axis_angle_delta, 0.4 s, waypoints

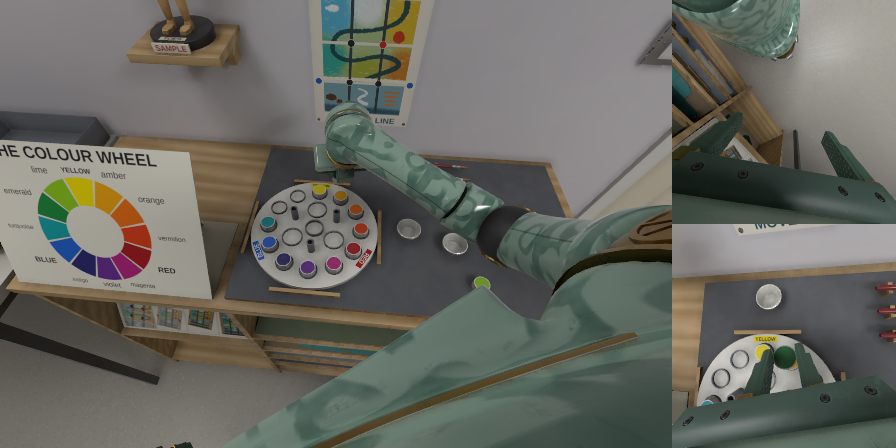R 530 -290 927, 44 -18 -88, -39 -92 -1, 30. L 223 275 706, 10 -2 -99, -16 99 -4, 110. Base. Head -30 55. Camera 108 -36 1428, 50 -29 -82, -50 -87 0

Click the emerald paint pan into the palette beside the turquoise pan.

right position: 3.5 11.9 -0.9; rotation: 0.11 -0.02 0.99 2.7; gripper: 2.0
left position: 0.0 0.0 0.0
base: 0.0 0.0 0.0
head: 0.1 0.0
